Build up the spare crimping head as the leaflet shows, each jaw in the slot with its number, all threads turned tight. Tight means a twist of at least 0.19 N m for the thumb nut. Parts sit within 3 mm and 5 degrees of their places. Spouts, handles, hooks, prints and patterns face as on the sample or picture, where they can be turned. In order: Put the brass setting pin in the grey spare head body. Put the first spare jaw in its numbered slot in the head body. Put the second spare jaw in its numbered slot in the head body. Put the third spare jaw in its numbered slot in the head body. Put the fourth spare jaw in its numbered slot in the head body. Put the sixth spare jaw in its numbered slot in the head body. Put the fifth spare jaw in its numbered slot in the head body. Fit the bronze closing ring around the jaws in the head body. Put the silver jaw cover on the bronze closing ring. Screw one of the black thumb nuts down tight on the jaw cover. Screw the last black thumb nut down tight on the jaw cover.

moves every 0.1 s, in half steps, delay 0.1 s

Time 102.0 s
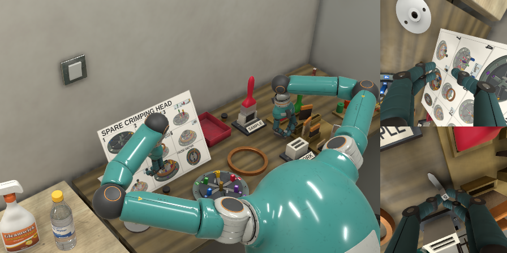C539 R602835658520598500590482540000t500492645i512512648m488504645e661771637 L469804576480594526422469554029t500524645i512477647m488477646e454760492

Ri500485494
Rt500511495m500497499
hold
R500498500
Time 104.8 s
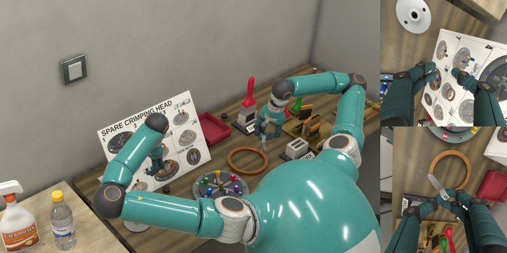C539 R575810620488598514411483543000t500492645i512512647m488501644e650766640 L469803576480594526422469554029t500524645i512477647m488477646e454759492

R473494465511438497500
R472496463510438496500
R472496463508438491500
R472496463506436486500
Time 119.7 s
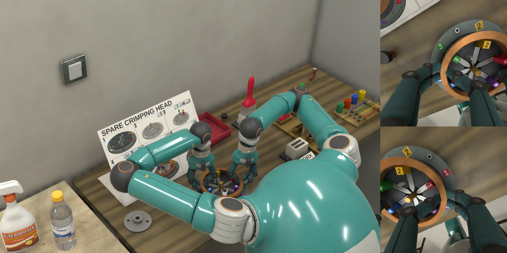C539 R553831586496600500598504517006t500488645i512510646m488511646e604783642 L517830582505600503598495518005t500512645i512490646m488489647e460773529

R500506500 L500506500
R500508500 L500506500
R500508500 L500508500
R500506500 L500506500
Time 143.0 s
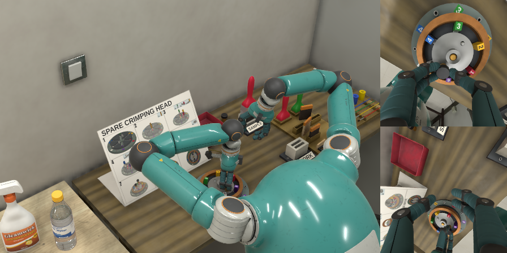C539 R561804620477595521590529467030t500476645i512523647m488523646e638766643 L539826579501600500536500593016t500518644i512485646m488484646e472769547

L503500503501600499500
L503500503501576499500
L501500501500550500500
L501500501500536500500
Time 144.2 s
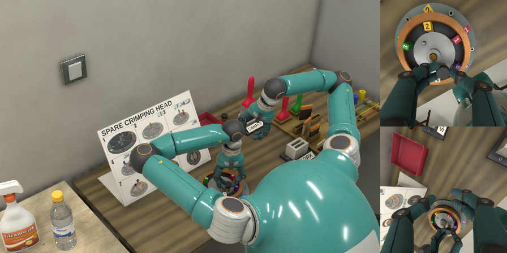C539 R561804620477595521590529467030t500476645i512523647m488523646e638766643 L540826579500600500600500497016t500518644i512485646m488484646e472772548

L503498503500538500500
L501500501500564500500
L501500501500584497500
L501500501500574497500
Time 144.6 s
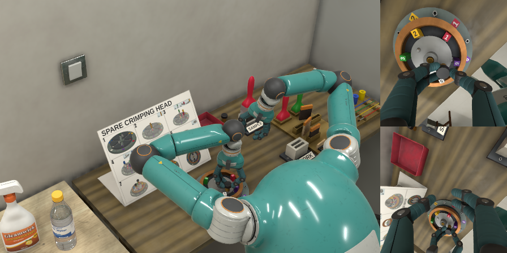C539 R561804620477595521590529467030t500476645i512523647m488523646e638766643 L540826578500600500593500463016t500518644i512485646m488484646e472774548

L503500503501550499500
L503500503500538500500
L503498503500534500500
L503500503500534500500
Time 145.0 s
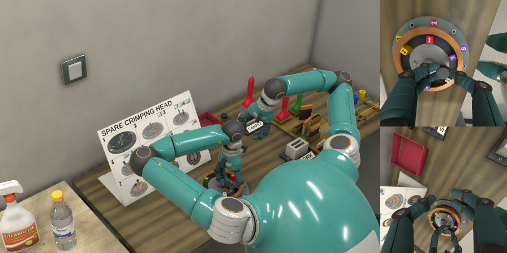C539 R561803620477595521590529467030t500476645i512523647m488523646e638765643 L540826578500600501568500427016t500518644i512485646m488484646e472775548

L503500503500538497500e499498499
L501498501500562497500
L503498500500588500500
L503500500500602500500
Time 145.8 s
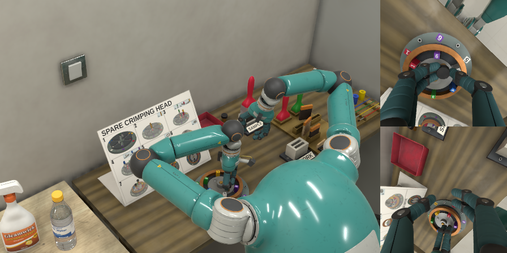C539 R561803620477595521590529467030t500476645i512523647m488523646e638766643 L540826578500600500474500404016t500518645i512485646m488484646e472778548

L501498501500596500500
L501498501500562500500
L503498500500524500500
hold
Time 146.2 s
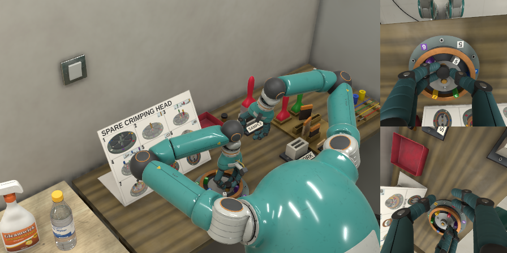C539 R561804620477595521590529467030t500476645i512523647m488523646e638766643 L539826578500600501416501445016t500518645i512485646m488484646e472779548

hold
L500500500500500500500
hold
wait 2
L503498500500498500500t500475488i500519492m500521491
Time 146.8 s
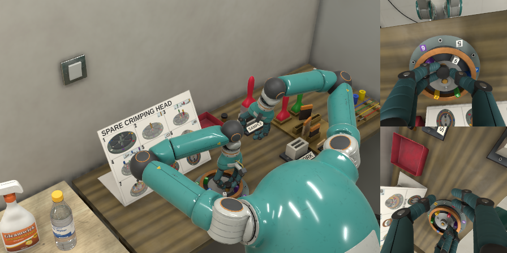C539 R561804620477595521590529467030t500476645i512523647m488523646e638766643 L539826578500600501414501450016t500518645i512485646m488484646e472779548

Lt500489496i500508497m500509497
L504500501500498500500t500501500i500499500m500499500
L503500500500494500500t500502500i500498500m500498500
L501500501499476499500t500502500i500497500m500497500
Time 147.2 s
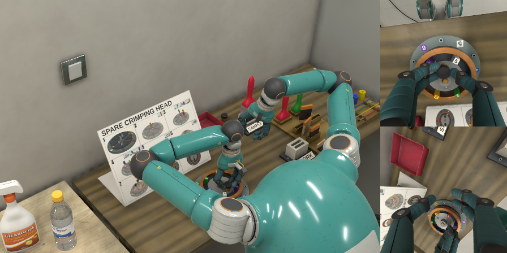C539 R561804620477595521590529467030t500476645i512523647m488523646e638766643 L540826578500600501415501448020t500521645i512485646m488483646e472779548

L501500501499454499500t500502500i500496500m500496500
L501500501499424501500t500504500i500493500m500494500
L501500499499398501500t500504500
L500500500500388500500
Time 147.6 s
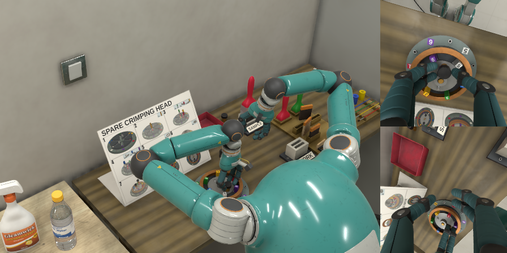C539 R561804620477595521590529467030t500476645i512523647m488523646e638766643 L540826578500600500445501417029t500525645i512479646m488478647e472779548

L499500501500384500500t500500501i500498501m500498500
L499500501499384501500t500499500e500486500
L500500500499382501500
L500500500500384500500
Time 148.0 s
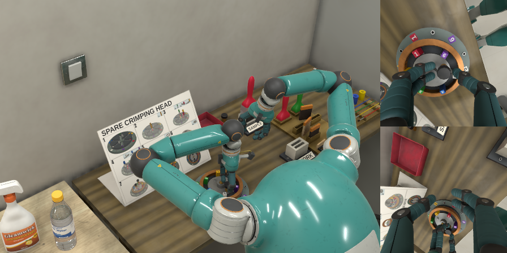C539 R561804620477595521590529467030t500476645i512523647m488523646e638766643 L540826579501600500517500401033t500526646i512476647m488476647e472777548

L500500500500384500500
L500500500499384501500
L500500500499382501500e499488499
L500500500501382501500
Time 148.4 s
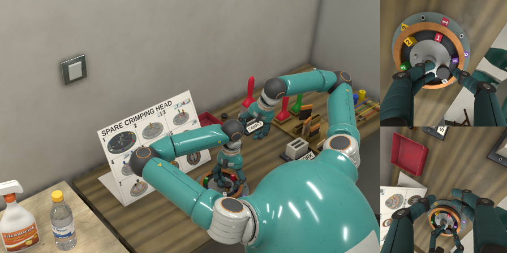C539 R561804620477595521590529467030t500476645i512523647m488523646e638766643 L540826579501600500592499460032t500525645i512476647m488476647e472776548

L500500500501384501500
L500500500500384500500
L500500500500384500500e501484499
L500500500499384501500
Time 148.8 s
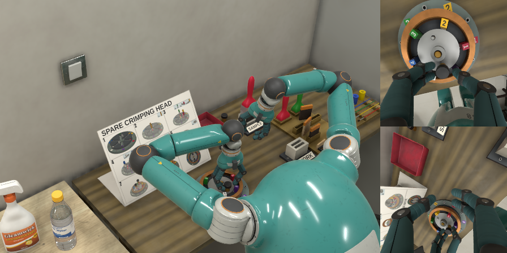C539 R561804620477595521590529467030t500476645i512523647m488523646e638766643 L540826579501600501590499545032t500525645i512476647m488476647e472773548

L500500500500384500500
L499502499500384500500
L499500499500382500500
L500500500500384500500e501484499
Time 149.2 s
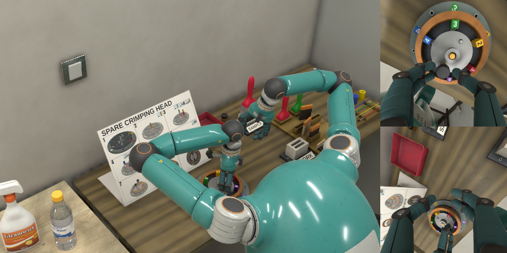C539 R561804620477595521590529467030t500476645i512523647m488523646e638766643 L540826578500600501523499597032t500525645i512476647m488476647e472771547

L501500501499384501500
L500500500499384501500
L500500500500386500500
L500500500500384500500
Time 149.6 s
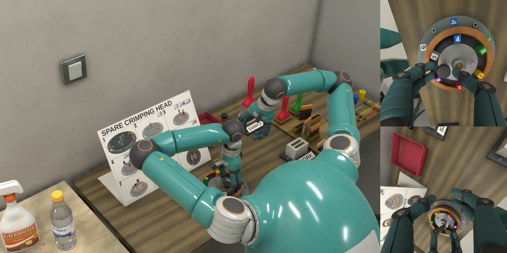C539 R561804620477595521590529467030t500476645i512523647m488523646e638766643 L540826579500600500441500580032t500525645i512476647m488476647e472768547

L500500500500382500500e499484496
L499500501500382500500
L500500500500392500500
L500500500500434500500
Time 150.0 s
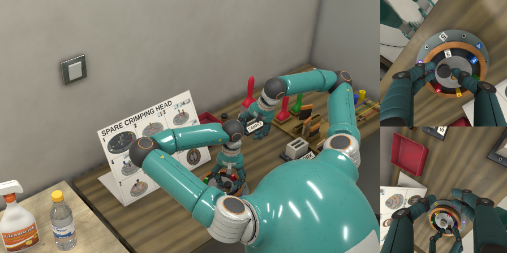C539 R561803620477595521590529467030t500476645i512523647m488523646e638765643 L540826579501600501401500516032t500525645i512476647m488476647e472765546

L500498500500476500500
hold
hold
Lt500496500i500505500m500504500
L499500499500502500500t500495500i500506500m500505500
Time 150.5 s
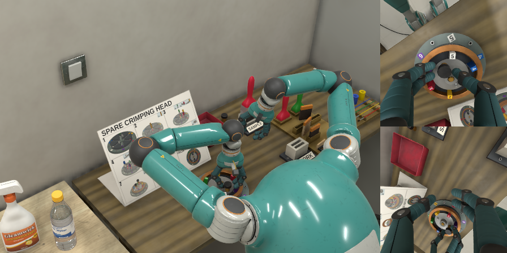C539 R561804620477595521590529467030t500476645i512523647m488523646e638765643 L540826579501600501401501487032t500525645i512476647m488476647e472764546

L499502499500506500500t500495500i500506500m500505500
L500502500500516500500t500501500i500506500m500505500
L501500501500552500500t500501500i500506500m500505500
L503500500500590500500i500506500m500505500e499504501
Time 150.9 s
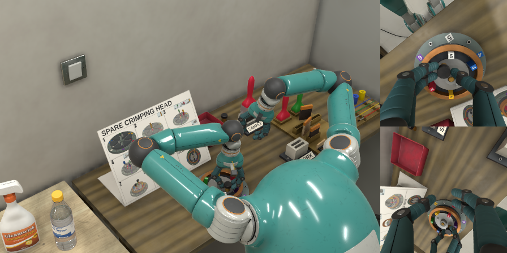C539 R561804620477595521590529467030t500476645i512523647m488523646e638765643 L540826579501600501400501498023t500523646i512483647m488482647e472765546

L500500500500606500500i500501499m500505500
L499500499500612500500m500505500
L500500500500612500500i500503499m500501500
L500500500500610500500t500488496i500513496m500508497
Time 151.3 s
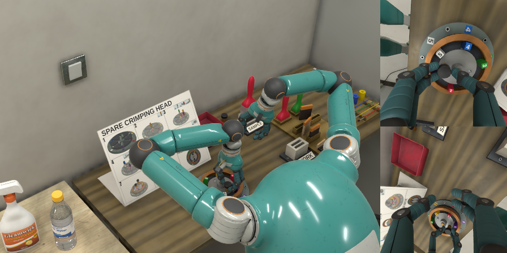C539 R561803620477595521590529467030t500476645i512523647m488523646e638766643 L540826578501600501429500570021t500523646i512483647m488486647e472767547

L499500499500610500500t500476490i500522491m500516492e496508499
L497500500501612499500t500476489i500522490m500518491
L499500501501612499500t500478490i500521491m500516493
L499498501500608500500t500475489i500523490m500518492
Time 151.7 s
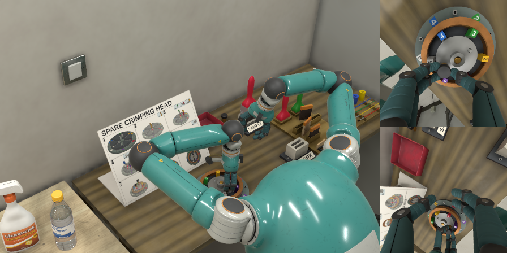C539 R562804620477595521590529467030t500476645i512523647m488523646e638766643 L540826578501600500504499600017t500520645i512485647m488488646e472770547

L499498501500610500500t500473486i500526488m500520490
L499498501501612499500t500471485i500527487m500521489e499504499
L499498501501612499500
L500498503501606499500t500472486
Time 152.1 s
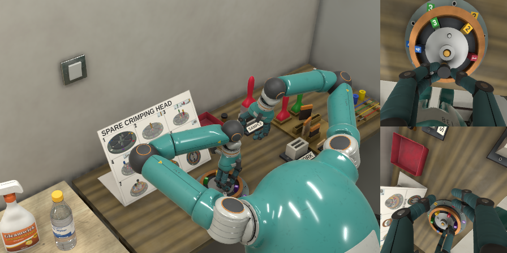C539 R561804620477595521590529467030t500476645i512523647m488523646e638766643 L540826578500600500576499565016t500520644i512485647m488488646e472772547

L500498503501580499500
L500498503501552499500
L500498503500538500500
L500498503500536500500
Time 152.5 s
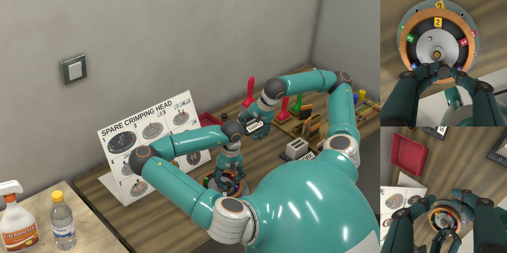C539 R561804620477595521590529467030t500476645i512523647m488523646e638766643 L539826578500600500599500516016t500520645i512485647m488488646e472774547

L500498503501536499500
L501498501501536499500
L503498503500536500500
L503498503499536499500
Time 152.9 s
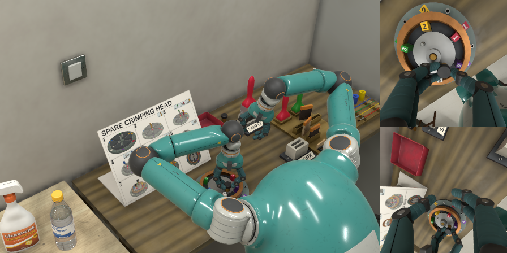C539 R561804620477595521590529467030t500476645i512523647m488523646e638766643 L539826578500600501599500489016t500520645i512485647m488488646e472775547

L503498503500536497500e497496497
L503498503501536499500
L503498503501538499500
L503498503499542499500
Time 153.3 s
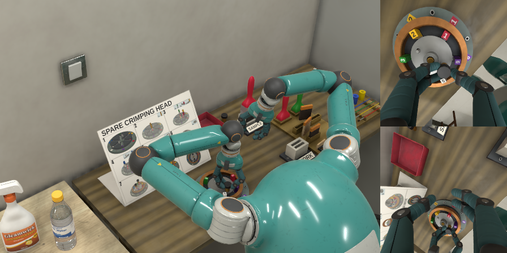C539 R561803620477595521590529467030t500476645i512523647m488523646e638766643 L539826578500600501592500462016t500520645i512485647m488488646e472775547

L503498503499566499500
L503498503501594499500
L503498503501608499500
L504498501499612499500
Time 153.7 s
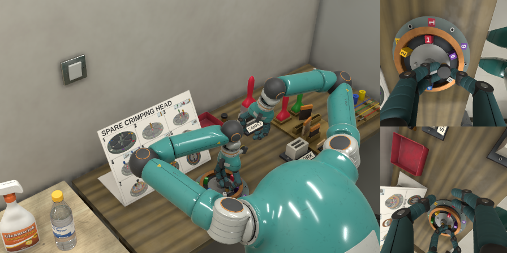C539 R561804620477595521590529467030t500476645i512523647m488523646e638766643 L539826578500600501557501418016t500520645i512485647m488488646e472776548

L504498501499610499500e503502503
L504498501500612497500
L504498501501612499500
L504498501500612500500
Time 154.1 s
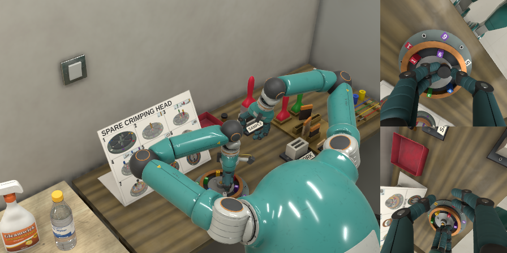C539 R561804620477595521590529467030t500476645i512523647m488523646e638766643 L539826579501600501478501402016t500520645i512486647m488488646e472778548

L504498499500612500500
L504498499500604500500
L503498500500566500500
hold
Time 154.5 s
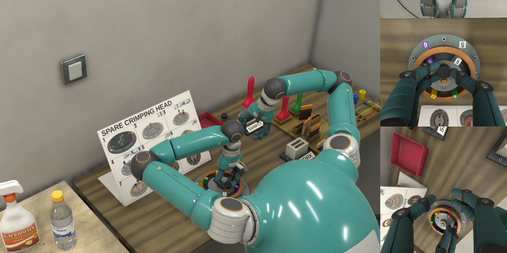C539 R561804620477595521590529467030t500476645i512523647m488523646e638766643 L539827579500600501416501445016t500520645i512486647m488488645e472780548

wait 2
Lt500485494i500514495m500511496
Lt500499500i500501500m500501500
L501498499t500501500i500499500m500499500
L501498499500496500500t500502500i500497500m500497500
L501500499500478500500t500502499i500497499m500496499e500490500
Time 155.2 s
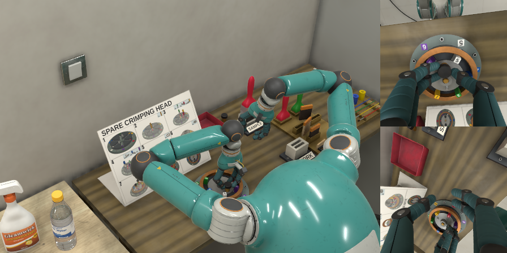C539 R561804620477595521590529467030t500476645i512523647m488523646e638766643 L540826579500600501414501448020t500523645i512484647m488487646e472780548

L501500499500454500500t500505500i500491500m500490500
L499500499500424500500t500505500i500492500m500489500
L497500500499398501500t500503501i500495500m500493501
L497500500499388501500t500499501
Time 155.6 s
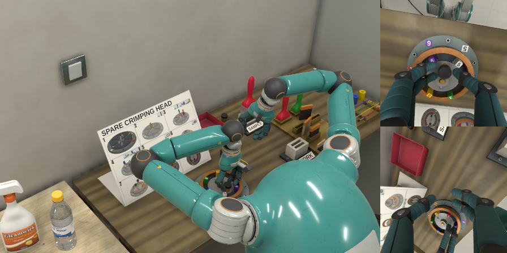C539 R562804620477595521590529467030t500476645i512523647m488523646e638766643 L540826579501600501437501423032t500527645i512477647m488479646e472779548

L500500500500384500500t500497500
L500500500500384500500e497488497
L500498500500382500500
L500498500500384500500
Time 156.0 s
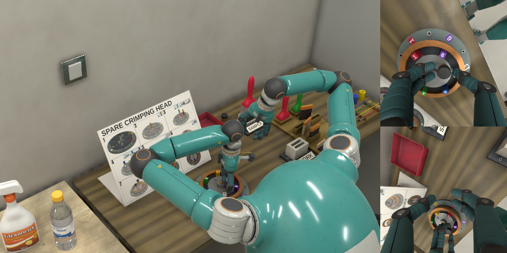C539 R561804620477595521590529467030t500476645i512523647m488523646e638766643 L540826579500600501506501400033t500526646i512476647m488476647e472777548

L501500499500384500500
L501500499500382500500
L500500500500384500500e501486499
L500500500499384501500
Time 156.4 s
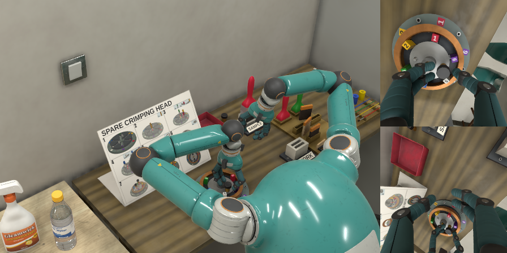C539 R561804620477595521590529467030t500476645i512523647m488523646e638766643 L540826578501600501587500450033t500525645i512476647m488476647e472776548

L500500500500384500500
L500502500500386500500
L497500500500382500500
L500500500499384501500e499484499
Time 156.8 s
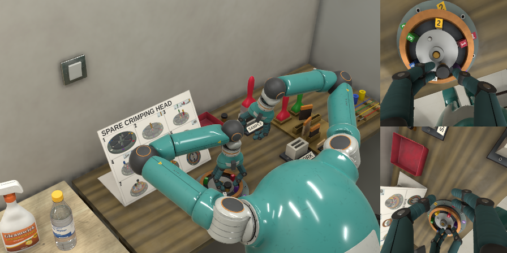C539 R561804620477595521590529467030t500476645i512523647m488523646e638766643 L540826578501600501594499534033t500525645i512476647m488476647e472773547

L500500500499382501500
L500498500500384500500
L500500500500384500500
L500500500499382501500
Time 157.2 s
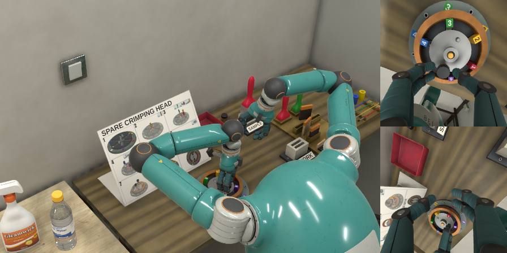C539 R562804620477595521590529467030t500476645i512523647m488523646e638766643 L540826578501600501534499594033t500525645i512476647m488476647e472771547

L500500500499384501500e501482499
L500500500500384500500
L500500500500386500500
L500500500500384500500
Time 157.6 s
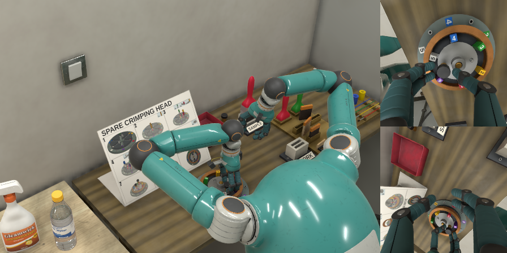C539 R561803620477595521590529467030t500476645i512523647m488523646e638765643 L540826578501600500450500586033t500525645i512476647m488476647e472768547

L500500500499382501500
L500500500499382501500
L500500500499392501500e500480497
L500500500500432500500
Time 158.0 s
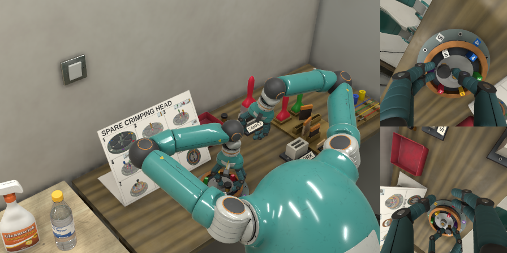C539 R561804620477595521590529467030t500476645i512523647m488523646e638766643 L540826578501600500401501517033t500525645i512476647m488476647e472766547

hold
hold
hold
Lt500495500i500506500m500505500
L500500500500502500500
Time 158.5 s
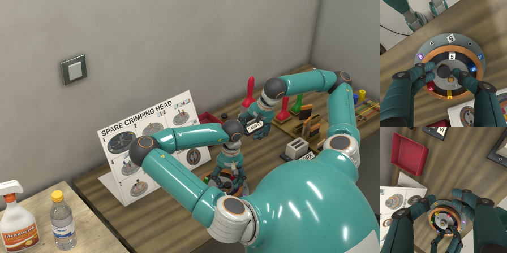C539 R561804620477595521590529467030t500476645i512523647m488523646e638766643 L540826578501600500401501487033t500525645i512476647m488476647e472764546

L500500500500506500500m500505500
L500500500500516500500t500501500i500506500m500505500
L500500500500552500500t500501500i500506500m500505500
L500500500500590500500i500506500m500505500
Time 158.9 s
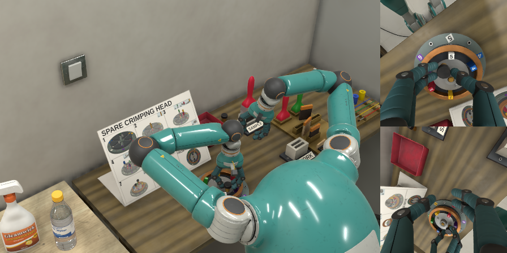C539 R561804620477595521590529467030t500476645i512523647m488523646e638766643 L540826578501600500400501493023t500522645i512482647m488481647e472764546

L500500500500608500500i500501500m500505500
L499500501500610500500t500499500i500502499m500501500
L499500501501610499500t500488496i500511496m500508497
L499500499501612499500t500476490i500521491m500517492e499506499
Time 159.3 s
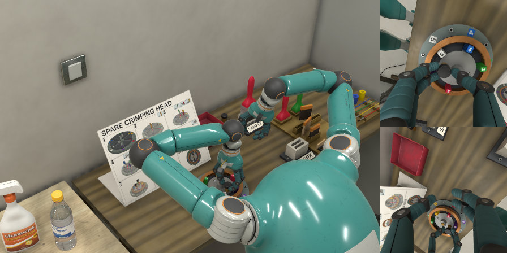C539 R562804620477595521590529467030t500476645i512523647m488523646e638766643 L540826578501600500416500554021t500523646i512484648m488485647e472767547

L500500500500612500500t500470485i500527487m500524488
L499500501500610500500
L499500501501610499500t500471485i500526487
L499498501501610499500
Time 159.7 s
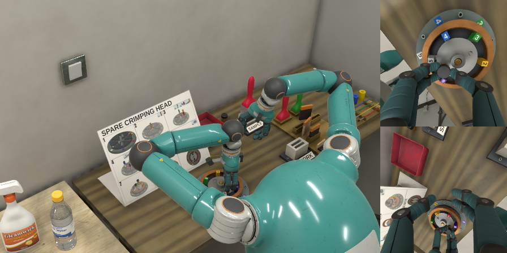C539 R562804620477595521590529467030t500476645i512523647m488523646e638766643 L540826578501600500493500600016t500519645i512485647m488487646e472770547

L499498501500610500500
L500498503501610499500e501504501
L500498503501610499500
L500498503501606499500
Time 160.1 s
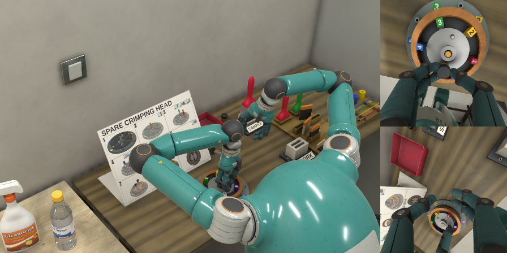C539 R561804620477595521590529467030t500476645i512523647m488523646e638766643 L540826578501600500569500572016t500519644i512485647m488486646e472772547

L500498503501580499500
L501498501501552499500
L501498501501540499500
L501498501501538499500
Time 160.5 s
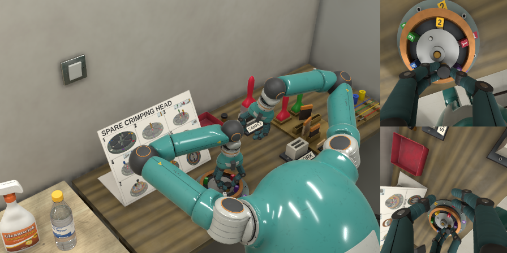C539 R561803620477595521590529467030t500476645i512523647m488523646e638766643 L539826578500600500598500520016t500519644i512485647m488487646e472774547

L503498503500536500500
L503498503500536500500
L503498503501536499500e499496499
L503498503501536499500
